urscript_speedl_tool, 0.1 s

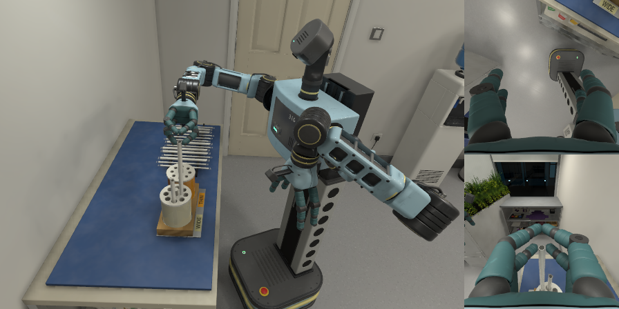R -112 411 644, 1 18 -98, -100 -1 -1, 0, tips 18 -6 131, 19 7 131, -19 14 131, -19 -13 131. L 184 505 507, 0 100 0, -39 0 92, 112, tips 19 66 131, 19 -66 131, -19 -66 131, -19 66 131. Base. Camera 795, 4 58 81, 100 -7 0

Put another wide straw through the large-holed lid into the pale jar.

speedl(in_tool([-0.040, -0.002, 0.009, 0.00, 0.00, 0.00]), a=5) # right
rq_move(255) # right
set_thumb([0.000, 0.000, 0.000]) # right
set_index([0.000, 0.000, 0.000]) # right
set_middle([0.000, 0.000, 0.000]) # right
set_ring([0.000, 0.000, 0.000]) # right
speedl(in_tool([0.000, 0.000, 0.000, 0.00, 0.00, 0.00]), a=5) # left
rq_move(0) # left
set_thumb([0.000, 0.000, 0.000]) # left
set_index([0.000, 0.000, 0.000]) # left
set_middle([0.000, 0.000, 0.000]) # left
set_ring([0.000, 0.000, 0.000]) # left
set_base([0.000, 0.000, 0.00])
